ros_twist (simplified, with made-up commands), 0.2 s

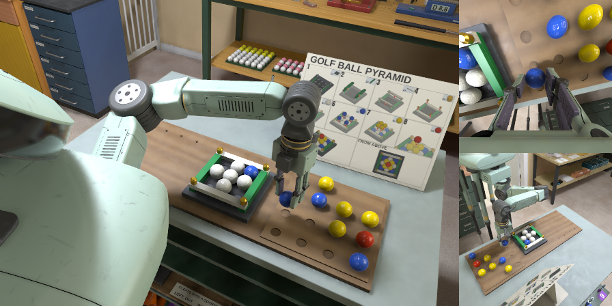R 560 -327 94, -2 -4 -100, -49 -87 5, 38. Base. Camera -50 -296 703, 75 14 -64, 22 -98 4

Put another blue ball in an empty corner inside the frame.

twist: {linear: {x: 0.023, y: 0.147, z: 0.035}, angular: {x: -0.07, y: 0.05, z: -0.67}}
gripper: {position: 0.000}
cmd_vel: {linear: {x: 0.000, y: 0.000}, angular: {z: 0.00}}
